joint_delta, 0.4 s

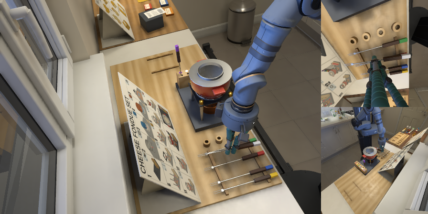R joints 67 -103 43 114 3 17 66, 436 87 864, 11 11 -99, -66 -73 -16, 8. Torso joints 794. Base. Camera 487 617 1662, 20 -65 -73, -98 -16 -13

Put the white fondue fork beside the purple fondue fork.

R561544435460715640282492 B500500500
